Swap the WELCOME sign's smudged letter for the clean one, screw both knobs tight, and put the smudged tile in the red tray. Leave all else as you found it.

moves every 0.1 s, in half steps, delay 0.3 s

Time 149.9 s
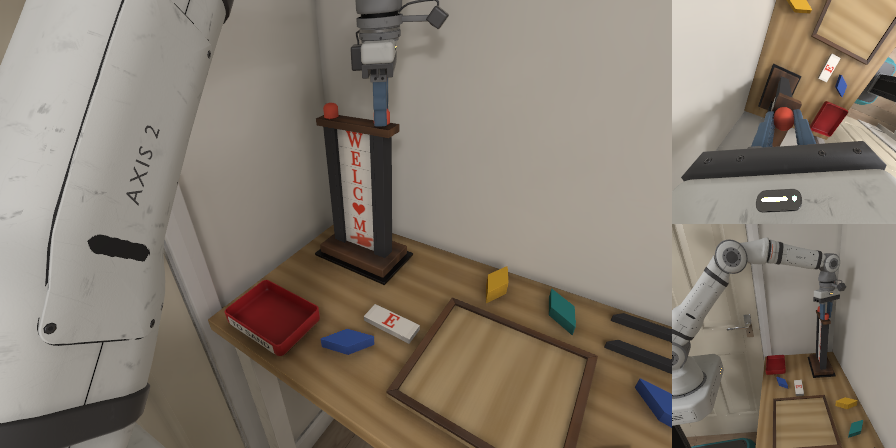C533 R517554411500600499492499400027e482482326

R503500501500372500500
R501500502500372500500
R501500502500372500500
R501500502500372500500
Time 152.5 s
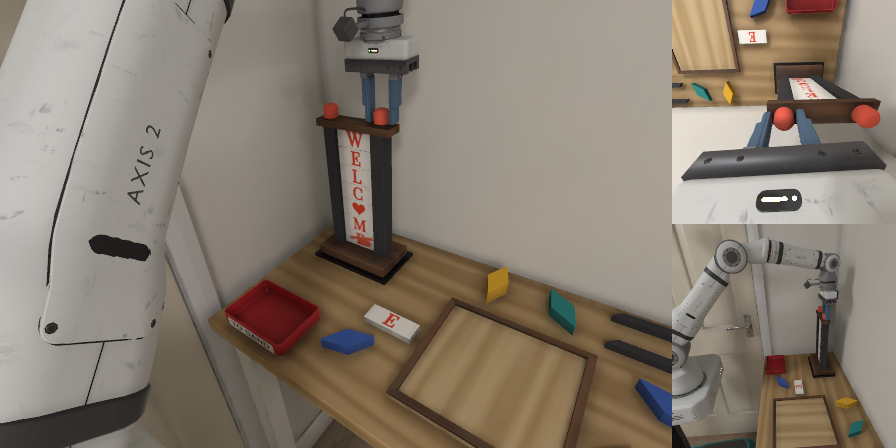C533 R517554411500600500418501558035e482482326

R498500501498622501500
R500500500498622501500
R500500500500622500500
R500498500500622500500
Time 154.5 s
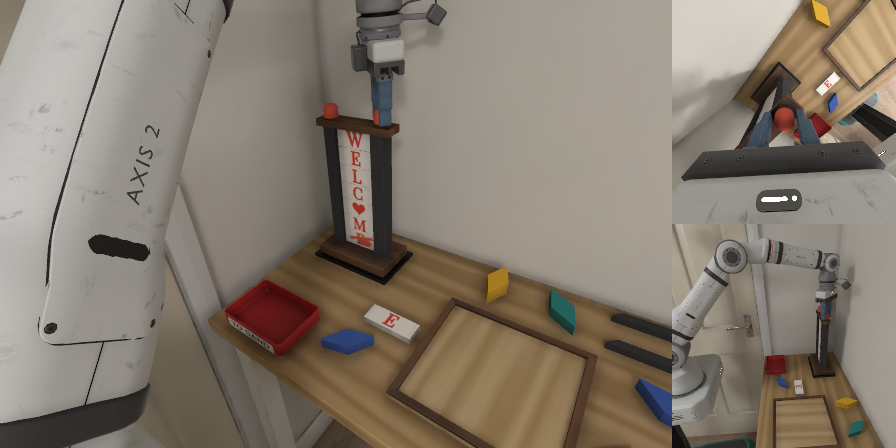C533 R517553411501600499503499400035e482482326

R500498500500614500465
R500500500502574499500
R500500500502532499500
R499498498500506500500
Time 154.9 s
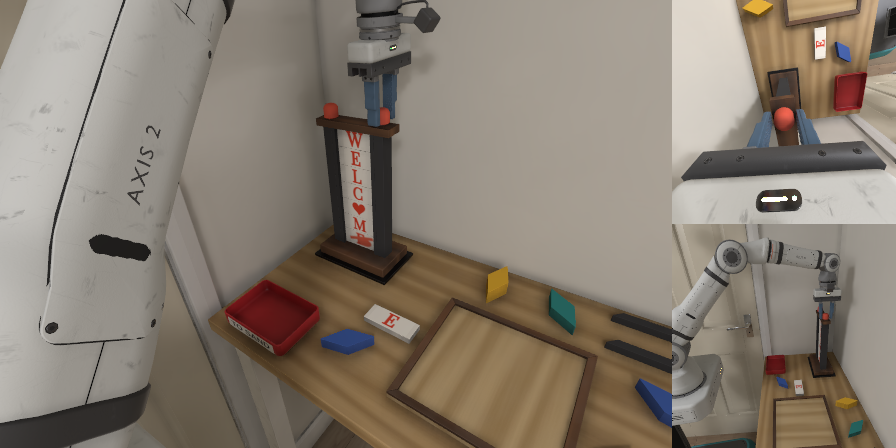C533 R517553411500600499426500433035e482482326

R500498500
hold
hold
hold
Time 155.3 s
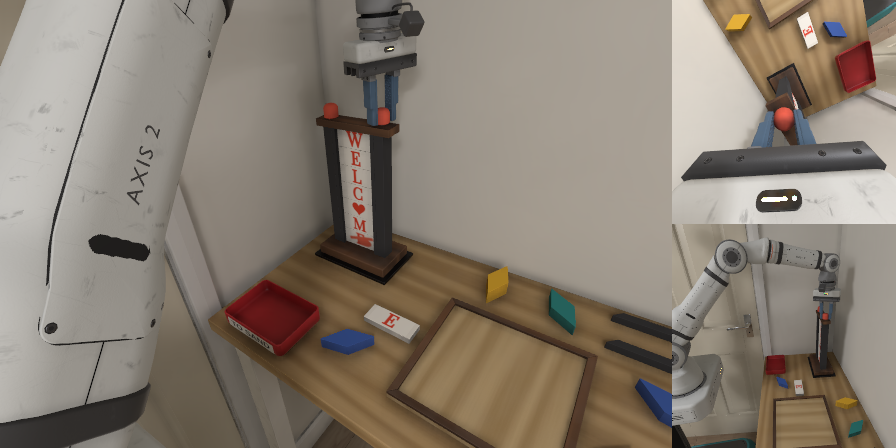C533 R517554411501600499412500452027e482482326

hold
hold
R500496500
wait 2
R500496500500452500500
R500496500500404500500
R500496500500380500500
R500496500500378500500
R500496500500378500500
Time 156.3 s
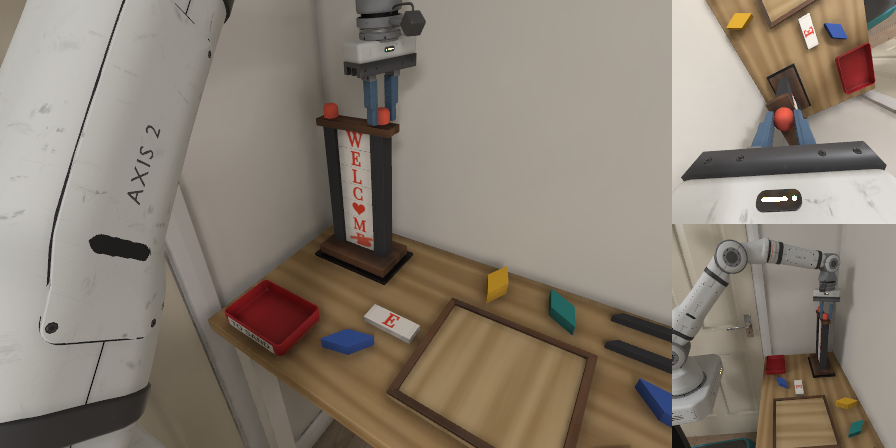C533 R517554411501600499414500450027e482482326

R500496500500378500500
R500496500500378500500
R500496500500376500500
R501496502500376500500
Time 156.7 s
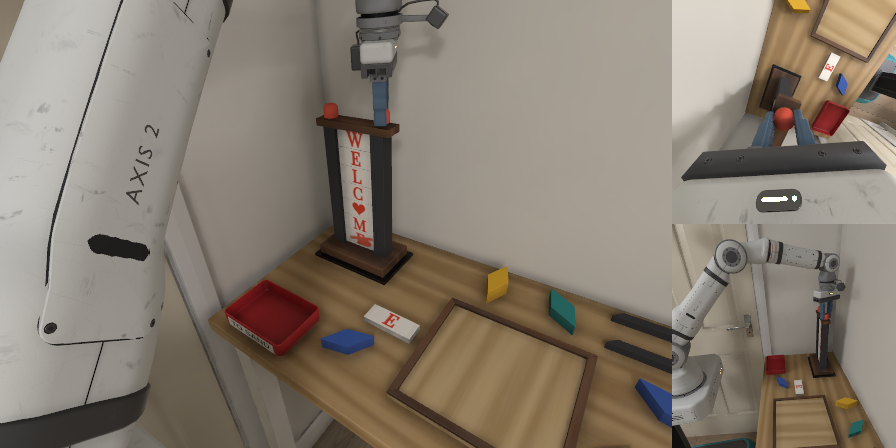C533 R517554411501600499489500401027e482482326

R501496502500378500500
R500496500500378500500
R500496500500378500500
R500496500500378500500
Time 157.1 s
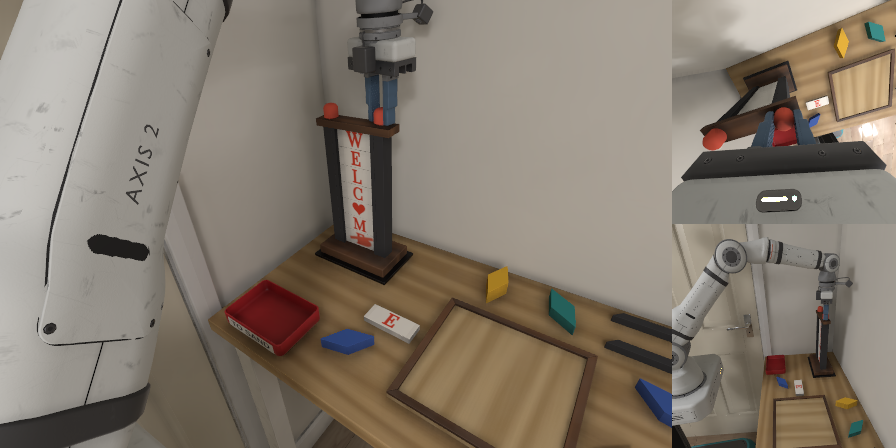C533 R517554411500600500568499427027e482482326

R501496502500378500500
R501496502500376500500
R499496503500376500500
R498496501502378499500
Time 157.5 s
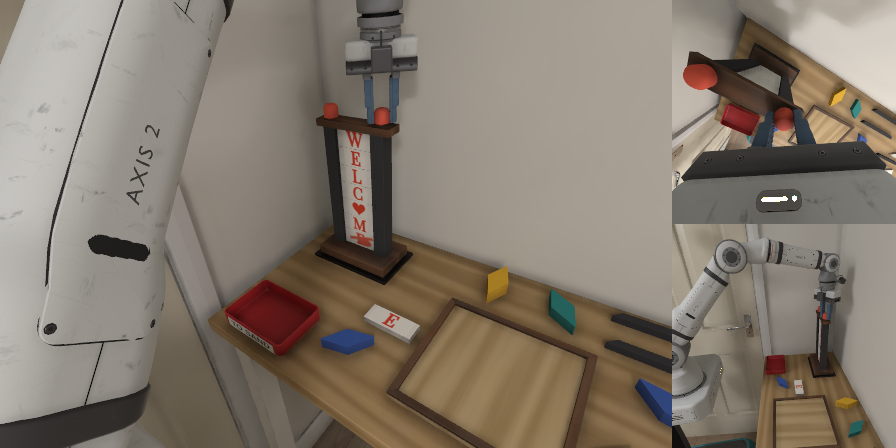C533 R517554411500600499600500503027e482482326

R498496501502378499500
R498496501500378500500
R498496501500376500500
R498496501500376500500
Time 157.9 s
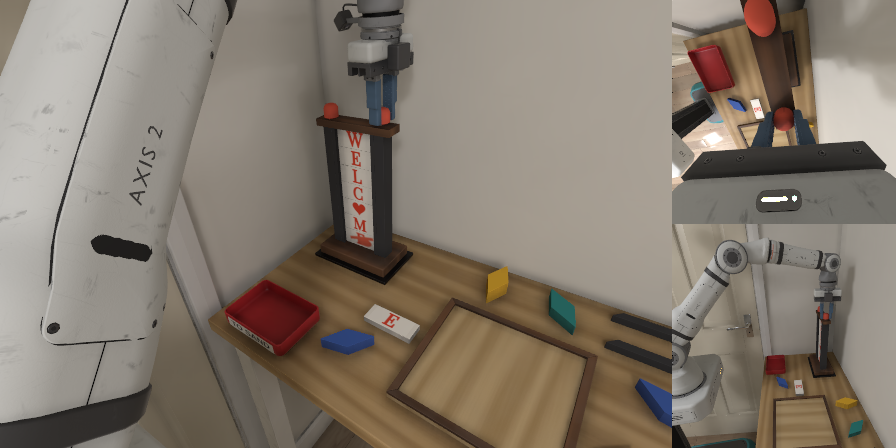C533 R517553411500600499563501577027e482482326

R498496501500380500500
R498496501500392500500
R497498499500406500500
R499500498501428502500
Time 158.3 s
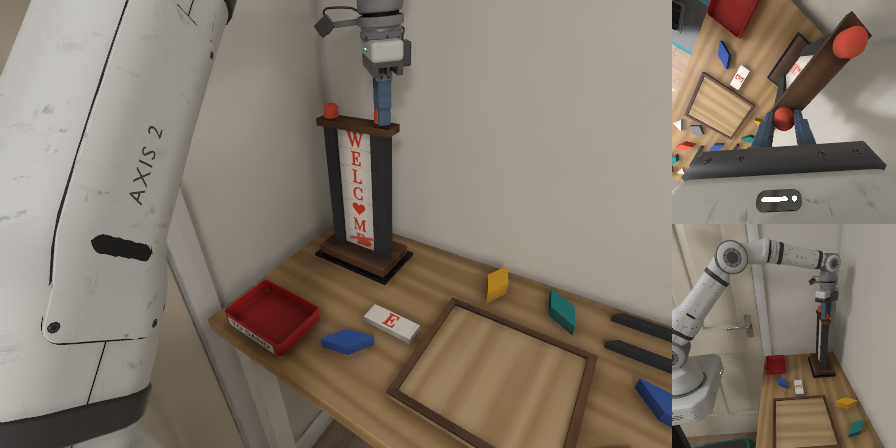C533 R517553411500600499493501600027e482482326

R500500500501450502500
R500500500500474500500
R500500500500490500500
hold
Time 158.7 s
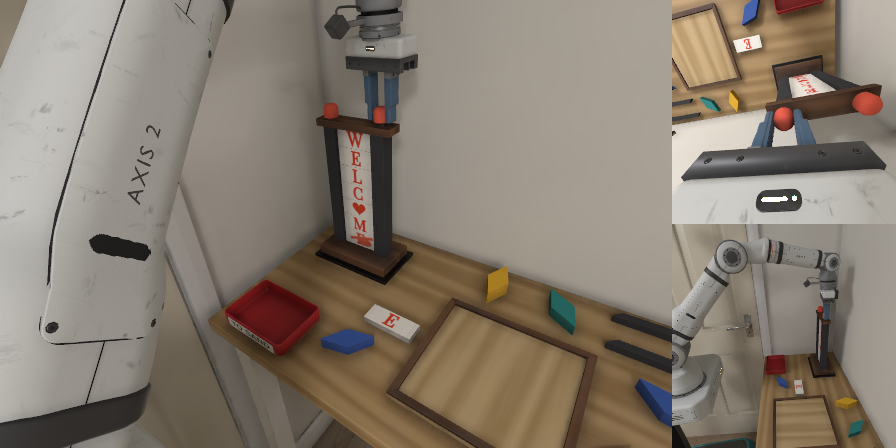C533 R517553411501600499426501567027e482482326

hold
R500496500
R500494500
hold
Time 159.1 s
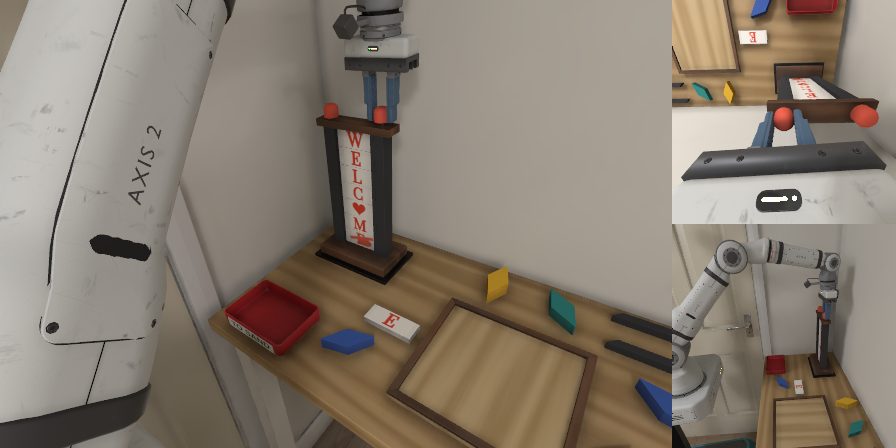C533 R517553411500600499418501557027e482482326

hold
hold
R500488500
R501476497
R504472490500506500500
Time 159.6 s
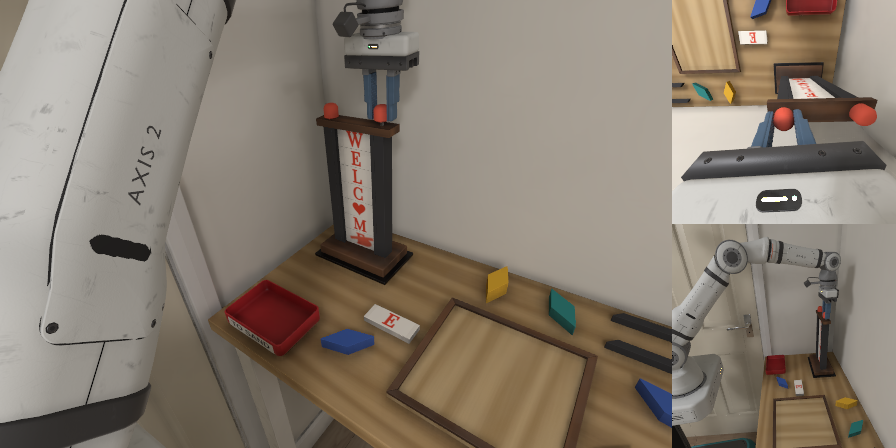C533 R517552411500600499418501557027e482482326

R509480479500512500500
R517494463500522500500
R524508449500530500500
R530520440500536500500
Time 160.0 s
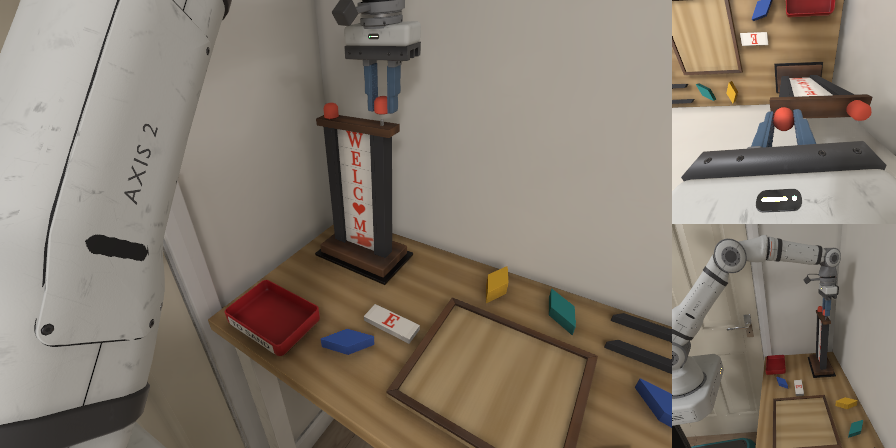C533 R517548410500600499420501560027e482481325

R531526440500538500500
R531534444499540498500
R532540450499540498500
R531546459500540500500
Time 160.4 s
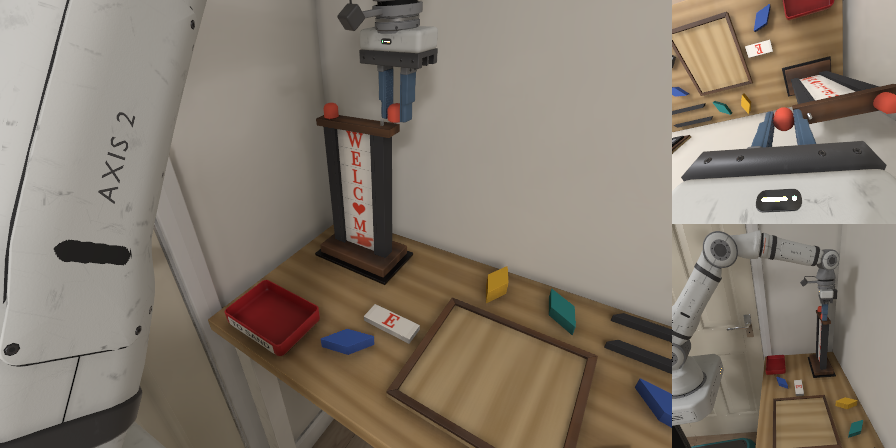C533 R523551400500600500434500575027e482476318

R529550466500540500500
R529556475500540500500
R527560482500540500500
R529566490500540500500
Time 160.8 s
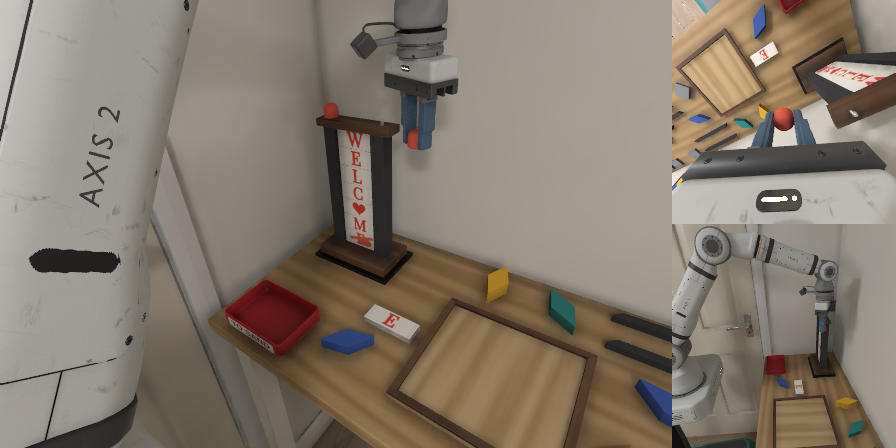C533 R529559390500600500458500591027e484474313

R528572499500538500500
R527580508500538500500
R524586516500540500500
R523592525499540498500
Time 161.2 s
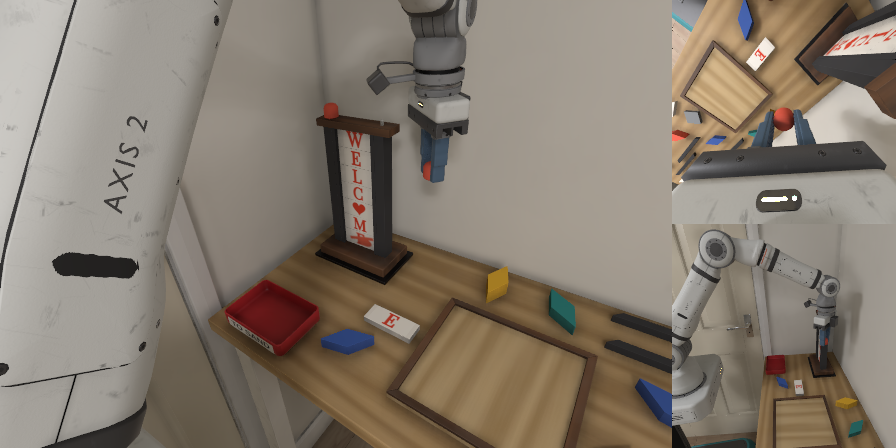C533 R534570387500600500482500598027e488476314

R523596534499540498500
R521600541500538500500
R520604544502536499500
R517606543502534499500
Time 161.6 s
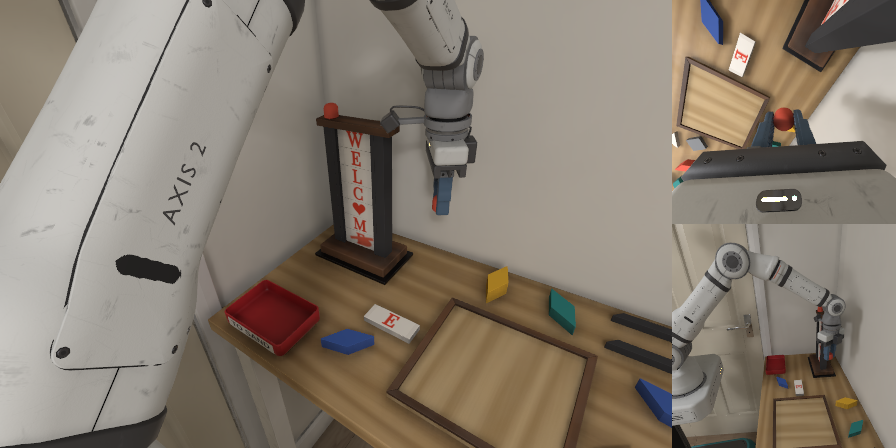C533 R539587390500600499509501600027e495484322

R516606539502530499500
R511602528500520500500
R506594515500512500500
R502572506
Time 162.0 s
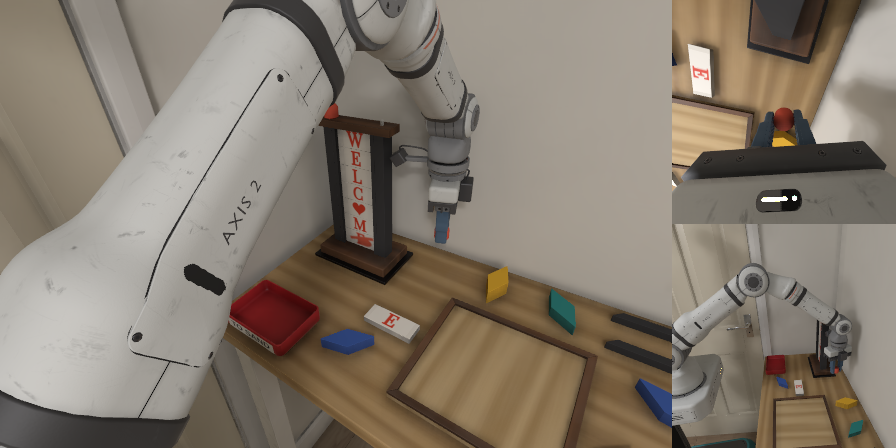C533 R543608398500600499535501594027e501500333

R501548502
R500530500
R499520498
R500510500
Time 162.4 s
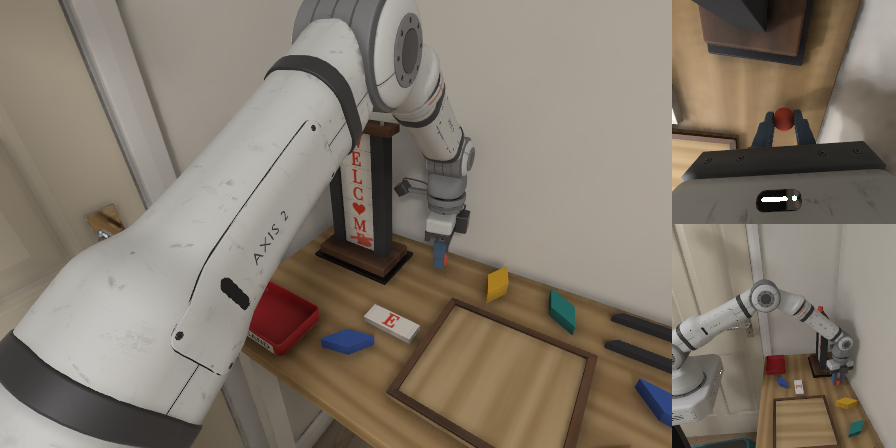C533 R545627403500600499545501590027e505514340

hold
hold
R500500500500500500515
hold
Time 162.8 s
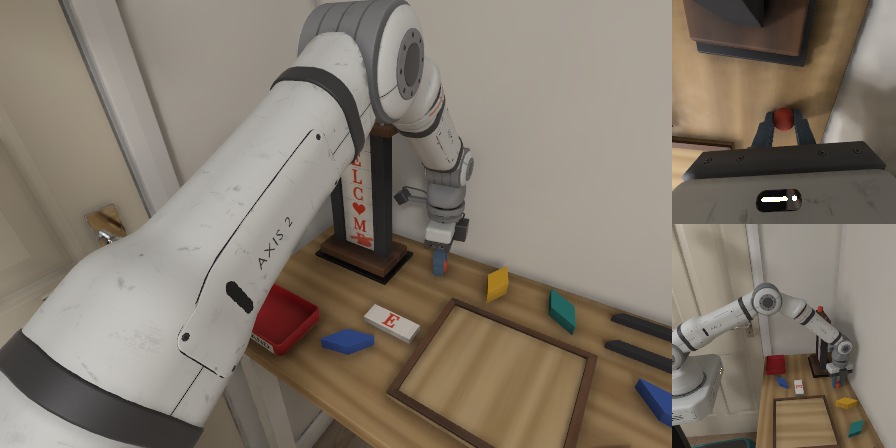C533 R545632403500600499544501590027e506516341

hold
hold
hold
hold
R500494500
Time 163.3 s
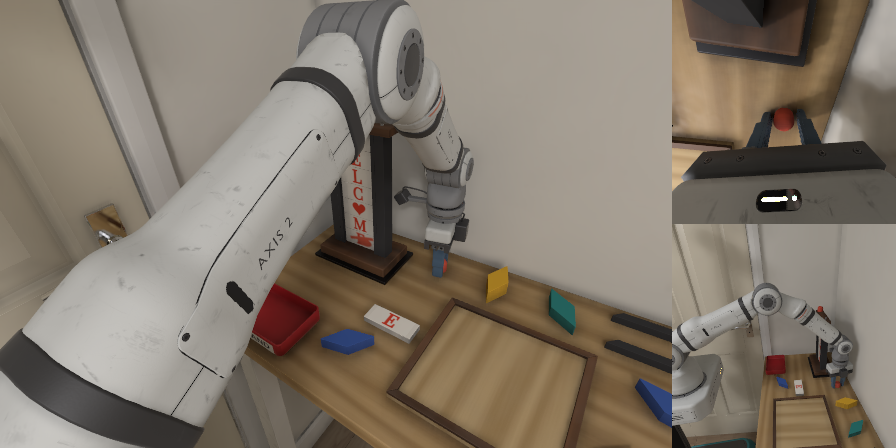C533 R545632403500600499544501590040e506517341

R500482500
R499458498
R498432496
R494410492500508500503
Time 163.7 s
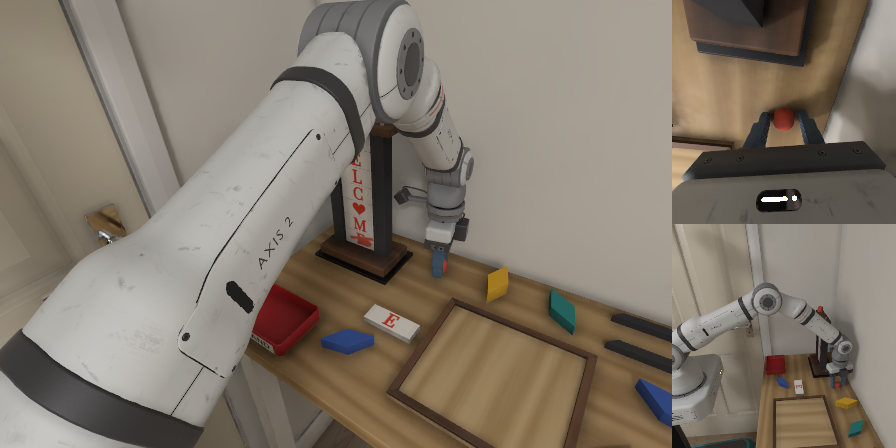C533 R545632403500600499544501590042e506516341

R488398481500518500500
R480392472500528500500
R472394464500536500500
R469396461500542500500
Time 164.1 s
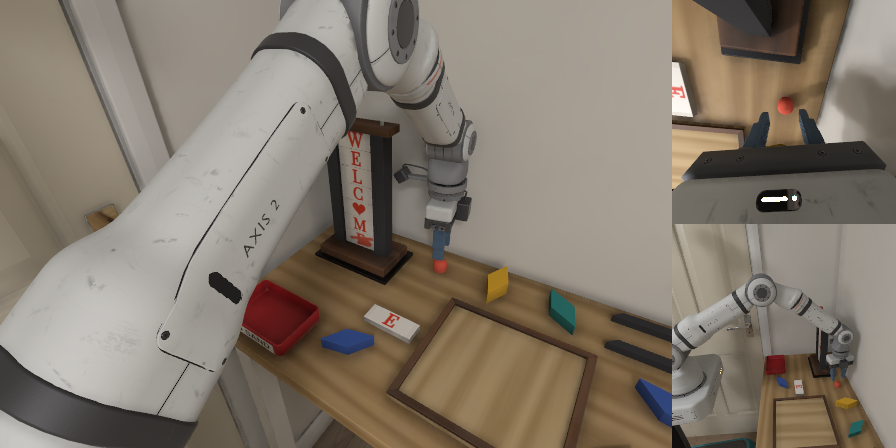C533 R544617402500600499548500588042e504508337

R465398462498546501500
R463396468498548501500
R460396475498550501500
R456398483500554500500
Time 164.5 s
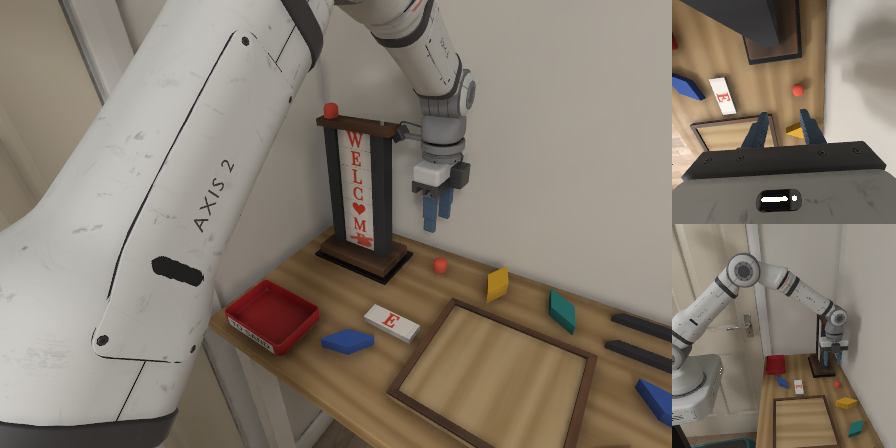C533 R539596394500600500569500573045e497491328

R455402495500556500500
R452408504501556502500
R452416515499556503500
R452424524498556501500
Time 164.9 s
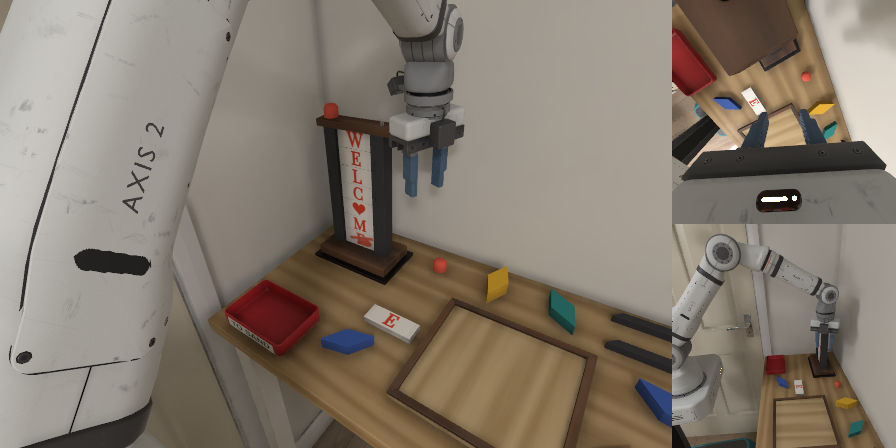C533 R531575390501600500590499543045e489478318

R451428533500556500500
R450434542500556500500
R449440549500556500500
R449450560500556500500
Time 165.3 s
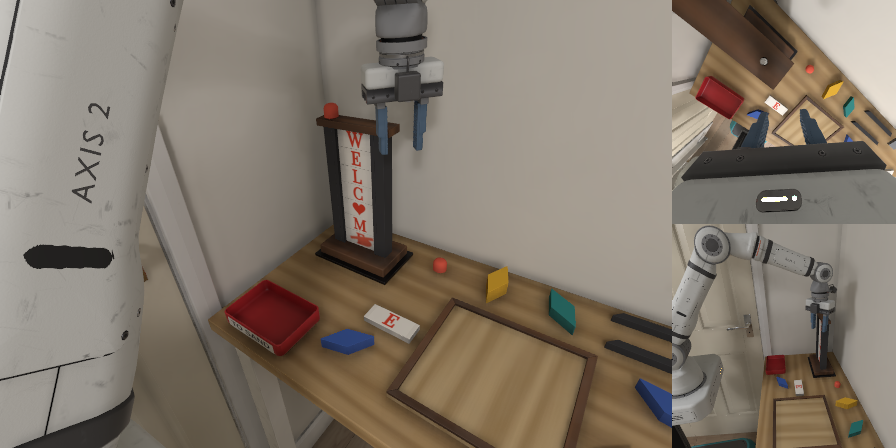C533 R522560392500600499600500510045e482473314

R447454567501556502500
R446460574501556502500
R446464580501558502500
R449472586500554500500
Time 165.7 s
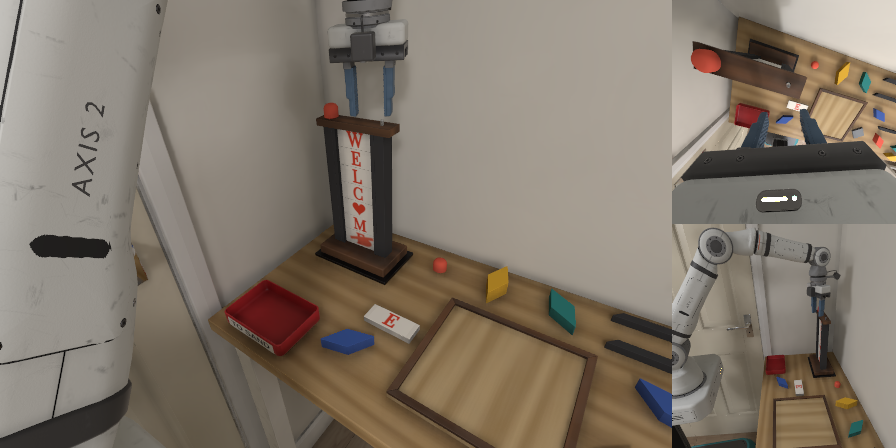C533 R510546404501600499594499466045e477474317

R454478584500550500500
R463484569500538500500
R474490547500526500500
R486496525500514500500
